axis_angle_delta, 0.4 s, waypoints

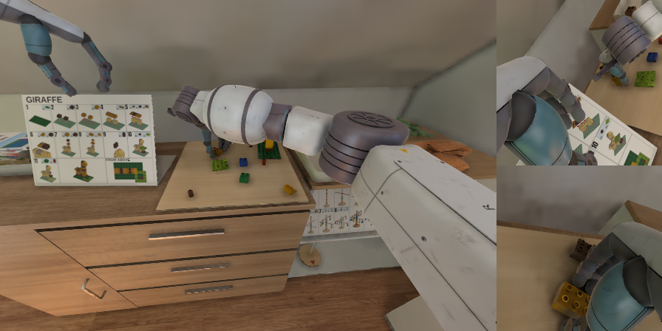R 837 273 878, 0 0 -100, 95 -32 0, 45, tips 22 25 153, 30 91 155, 6 91 155. L 618 500 1165, -2 0 -100, -91 42 1, 46, tips 22 -25 153, 29 -91 154, 5 -91 154. Base. Camera 262 17 1248, 79 16 -59, 20 -98 0

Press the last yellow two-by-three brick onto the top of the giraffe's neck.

right position: 0.0 0.0 0.0; rotation: 0.40 -0.91 -0.08 0.1; gripper: 3.3; thumb: 0.0 0.7 0.0; index: 0.0 -0.5 0.0; middle: 0.0 -0.5 0.0
left position: 0.0 0.0 0.0; thumb: 0.0 0.0 0.0; index: 0.0 0.0 0.0; middle: 0.0 0.0 0.0
base: 0.0 0.0 0.0
